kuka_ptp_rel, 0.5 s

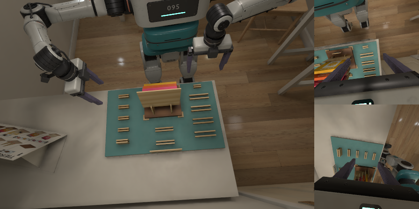R joints 128 78 -113 106 -67 95 -57, 391 -360 215, 0 23 -97, -100 5 1, 88. L joints 123 34 -102 119 -64 83 -103, 349 108 219, 3 0 -100, 7 100 0, 128. Torso joints 375. Base. Camera 761 -97 888, -38 -3 -93, 12 99 -8

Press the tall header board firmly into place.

R: PTP_REL {A1 -21.09, A2 -0.79, A3 -1.22, A4 -12.01, A5 32.00, A6 -22.60, A7 -27.61}
R: GRIP(9.9)
L: PTP_REL {A1 -0.03, A2 0.10, A3 -0.03, A4 0.01, A5 -0.03, A6 -0.01, A7 -0.08}
L: GRIP(128.0)
